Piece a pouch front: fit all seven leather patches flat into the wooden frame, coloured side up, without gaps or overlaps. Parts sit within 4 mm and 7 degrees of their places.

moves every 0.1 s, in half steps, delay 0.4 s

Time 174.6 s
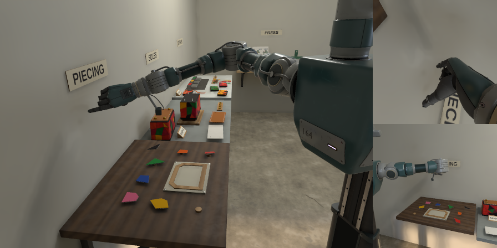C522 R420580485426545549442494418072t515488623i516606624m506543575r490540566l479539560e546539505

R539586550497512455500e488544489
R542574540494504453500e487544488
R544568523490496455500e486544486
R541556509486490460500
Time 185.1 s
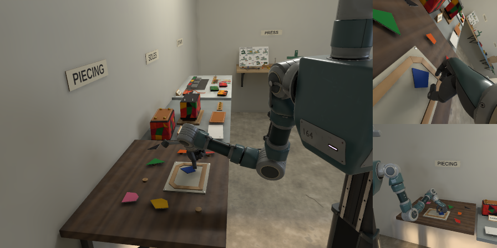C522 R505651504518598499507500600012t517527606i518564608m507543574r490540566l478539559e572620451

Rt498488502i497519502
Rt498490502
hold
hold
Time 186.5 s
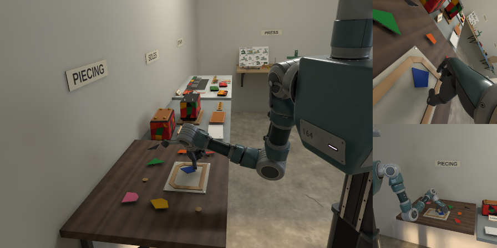C522 R505650503518598499507500600033t515514608i515580610m507543574r490540566l478539559e572620451

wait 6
R499498498
hold
hold
hold
R501492497501496502500
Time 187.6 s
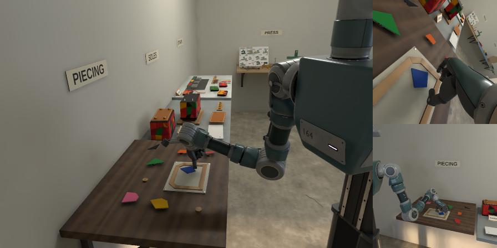C522 R505650503518598499507500600033t515514608i515580610m507543574r490540566l478539559e572620451

R501486497501490502500
R501484497501480502500
R501484497501468502500
R501486497499456504500
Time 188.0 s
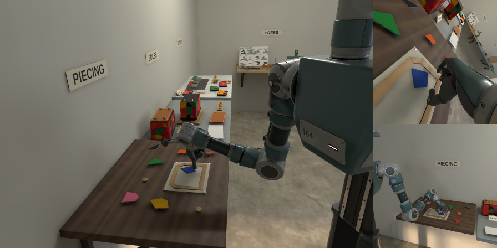C522 R505649503518598500505500600033t515514608i515580610m507543574r490540566l478539559e572620451

R499486498498446507500
R499488496496434508500e575476533
R499490496496424508500e584464545
R499492496494414508500e590448555
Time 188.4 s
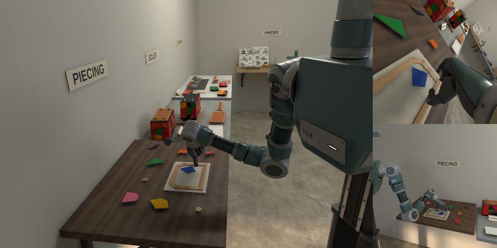C522 R505646503515599504481500598033t515514608i515580610m507543574r490540566l478539559e579619453

R497492497493406509500
R497492497493400509500
R496494499490400508500
R496496499489402506500
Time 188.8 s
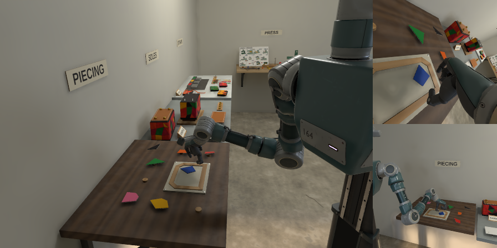C522 R504644503508599507432500573033t515514608i515580610m507543574r490540566l478539559e595612461

R494498500489404504500e500402596
R494498500488404502500e469426579
R492498501489404500500
R489500500489402498500
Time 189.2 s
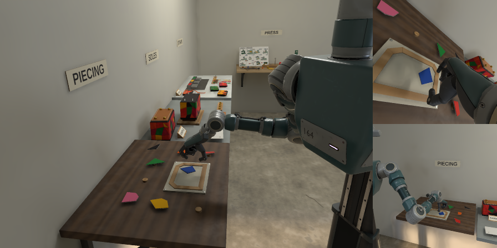C522 R503643503501600504402500520033t515514608i515580610m507543574r490540566l478539559e606594479

R489502498490400495500
R488502496492400494500
R490502495494400494500
R490504495493402492500
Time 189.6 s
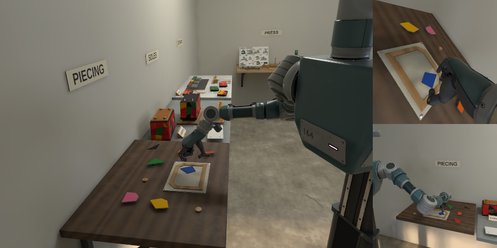C522 R501644503502600496415500447033t515514608i515580610m507543574r490540566l478539559e597582493

R490506497495406491500
R493506498497416492500
R497508497500426494500
R499508496502438493500
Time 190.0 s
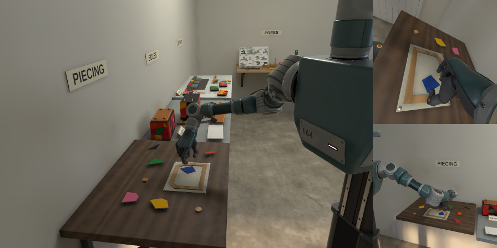C522 R499645502509599495461499408033t515514608i515580610m507543574r490540566l478539559e574578500

R499510496502448495500
R499512496501462496500
R501514496501472497500
R502512495502484499500
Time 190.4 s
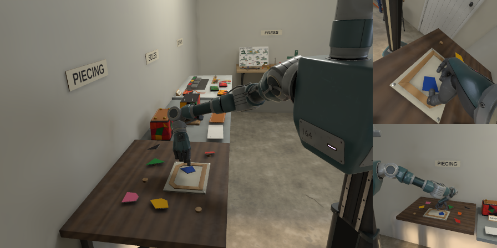C522 R498647502516599502518499402033t515514608i515580610m507543574r490540566l478539559e555575500

R503512497500492500500
R503508497
R504506499
hold
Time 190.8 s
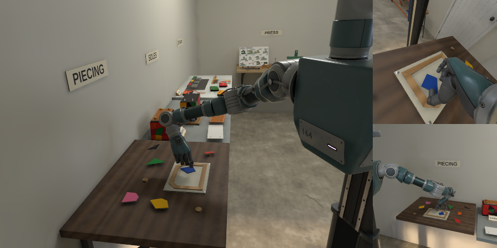C522 R497649502517598506535499406033t515514608i515580610m507543574r490540566l478539559e549577497

hold
hold
hold
hold
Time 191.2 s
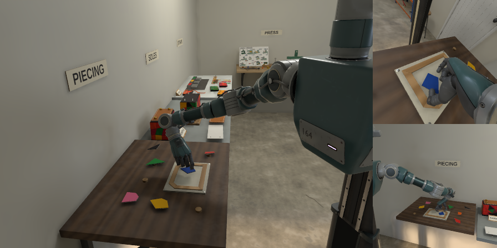C522 R497651502517598505536499407033t515514608i515580610m507543574r490540566l478539559e549578496

hold
R503496497
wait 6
R503510497503500503500
R504522494506500504500
R504526494505500502500
R503520497
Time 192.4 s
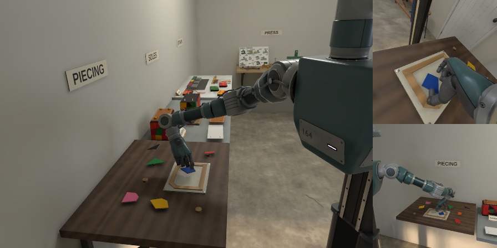C522 R497651502517598505536499407033t515514608i515580610m507543574r490540566l478539559e549578496

R502512499
R504508499
hold
hold
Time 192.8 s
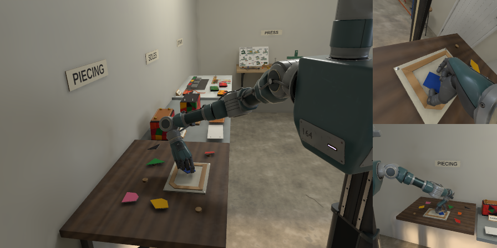C522 R497655502516598508535502407033t515514608i515580610m507543574r490540566l478539559e549579495

hold
R502504499t501505498i501495498
R502506499
R502508499
R503506497i500499500
Rt500502500i500497500m500500499l501500499
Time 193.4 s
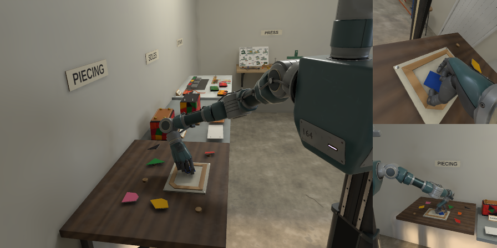C522 R497656502516598508536502407033t515514608i515580609m507543574r490540566l478539559e548580495

Rt499503500i500496500m500500497r500500497l501500497
hold
Rm500500497r500500497
Rm500500497r500500497l500500498
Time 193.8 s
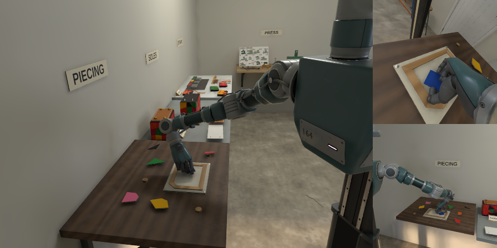C522 R497657502515598508536502407027t517517607i516576607m507543574r490540566l478539559e548580495

hold
Rm500500497r500501498l500501498
R503502497
R506496498500504500500
R513478502499516498500m500501499r499501499l500501499
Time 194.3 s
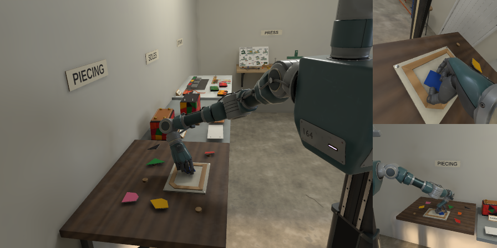C522 R497657502515598508535502407027t516518607i516576607m507543570r491540561l479539556e548580495

R523458505499530498500
R532456508497546499500t501504499l500500499
R541472507497556499500r500501499
R535494509497552499500
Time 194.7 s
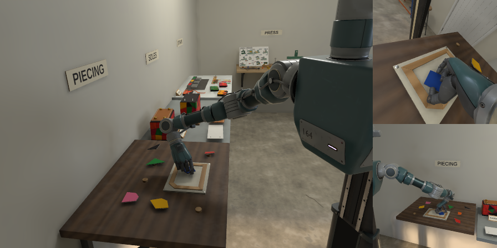C522 R498656502516598507531502405027t516518607i516575608m507544567r490541560l479541554e550580496

R525512506497538499500t500503499e537502502
R513518502500520500500
R506516498
R503508497500500500500
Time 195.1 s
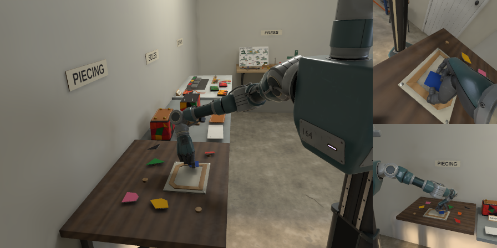C522 R504650504518598500498500400027t516518607i516576608m507544567r490542559l478541553e563575501

R503504497
hold
hold
hold
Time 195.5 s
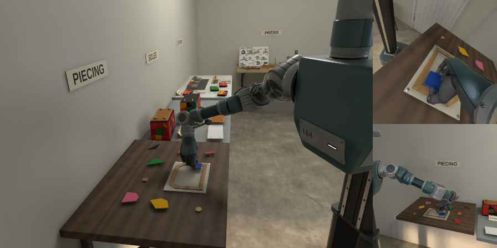C522 R506653504518598498489500401027t516518607i516576608m507544567r490542559l478541553e565576500

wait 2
R501500496498500494500
R501504496497500491500
R499506496497500492500
R501508497
R503506497
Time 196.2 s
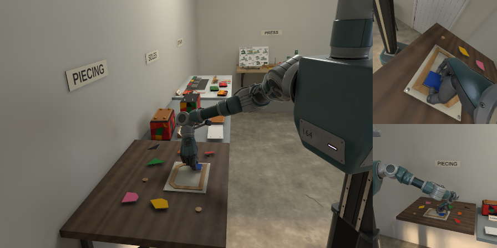C522 R506653504519598498489500401027t516518607i516576608m507544567r490542559l478541553e564576500

R504504499
hold
R504500499
R506498498
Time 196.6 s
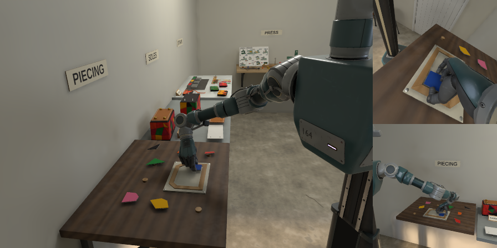C522 R506655503523597496489498401027t516518607i516576608m507544567r490542559l478541553e561578499

R506498500
hold
hold
hold
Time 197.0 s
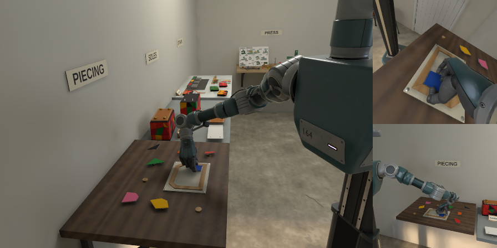C522 R506655504523597496489498401027t516518607i516576608m507544567r490542559l478541553e561578499

Rt499501499i500498499
Rt499500500i500499500
Rt500499500i500501500
Rt500498501i500502500
Rt500497501i500503500
hold
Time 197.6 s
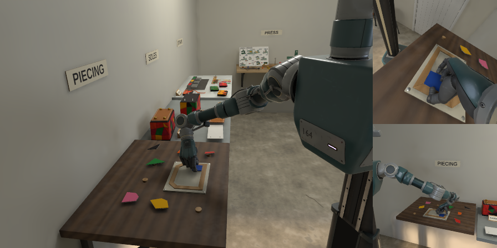C522 R506655504523597496489498401027t516518607i516576608m507544567r490542559l478541553e561578499

hold
hold
Rt500498501
hold
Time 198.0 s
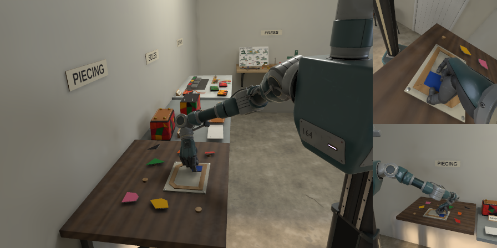C522 R506655504523597496489499401031t516516607i516579608m507544567r490542559l478541553e561578499

R503498497
hold
R504494499
R502490499
R501486497t500500499m500500501r500500501l500500501
R503484497t500501499m500499504r500500502l500500502
R503484497m500499505
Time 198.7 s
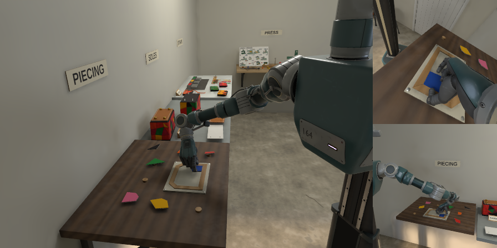C522 R506655504523597496489499401032t516515608i516579608m507544567r490542559l478541553e562577499

Rm500499505r500500502
Rm500500504r500500502l500500502
hold
Rr500500502
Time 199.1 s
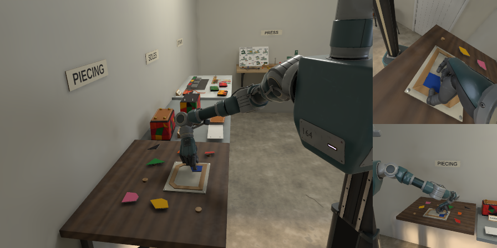C522 R506652504523597496489499401031t516515607i516579608m507543570r490542560l478541555e563576500

R501494496500504500500t499496506i499504506r500500502l500500502
R499486492500510500500
R495478485500520500500r500500502
R489476476500532500500r500499501l501499501
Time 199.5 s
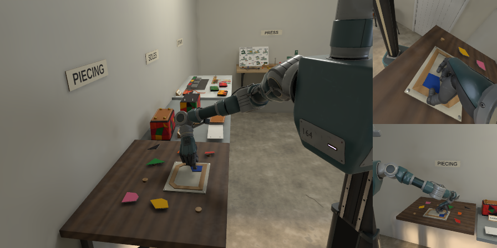C522 R506652504523597496489498401031t516515607i516579608m507543574r490542562l478541557e563576500

R484478466502546499500r500499501
R478482455502560499500r500499501e554506498
R471484447501576502500l500499501e569512492
R465484438501588502500
